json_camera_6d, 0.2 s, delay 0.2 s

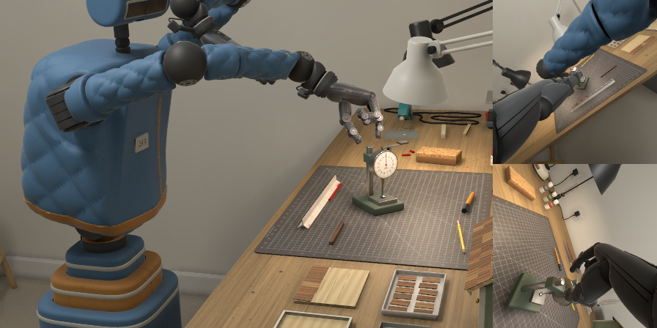R 280 -69 1883, 29 94 -18, 96 -28 9, 19, tips 17 21 124, 26 71 125, 6 44 75, -13 40 67. L -41 -184 1943, 5 96 29, -95 -5 30, 33, tips 71 -95 78, 33 -139 101, 6 -150 106, -21 -137 104. Camera 668, -5 -96 -29
{"right": {"position": [0.280, -0.069, 1.883], "rotation": [-0.033, 0.201, 0.979, 0.955, -0.281, 0.090], "gripper": 0.019, "thumb": [0.017, 0.021, 0.124], "index": [0.026, 0.071, 0.125], "middle": [0.006, 0.044, 0.075], "ring": [-0.013, 0.040, 0.067]}, "left": {"position": [-0.041, -0.184, 1.943], "rotation": [-0.305, 0.292, -0.906, -0.951, -0.048, 0.305], "gripper": 0.033, "thumb": [0.071, -0.095, 0.078], "index": [0.033, -0.139, 0.101], "middle": [0.006, -0.150, 0.106], "ring": [-0.021, -0.137, 0.104]}}

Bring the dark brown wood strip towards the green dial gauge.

{"right": {"position": [0.280, -0.069, 1.883], "rotation": [-0.033, 0.201, 0.979, 0.955, -0.281, 0.090], "gripper": 0.019, "thumb": [0.017, 0.021, 0.124], "index": [0.026, 0.071, 0.125], "middle": [0.006, 0.044, 0.074], "ring": [-0.013, 0.040, 0.066]}, "left": {"position": [-0.041, -0.183, 1.943], "rotation": [-0.305, 0.292, -0.906, -0.951, -0.047, 0.305], "gripper": 0.000, "thumb": [0.049, -0.085, 0.092], "index": [0.031, -0.123, 0.114], "middle": [0.006, -0.049, 0.103], "ring": [-0.013, -0.057, 0.111]}}
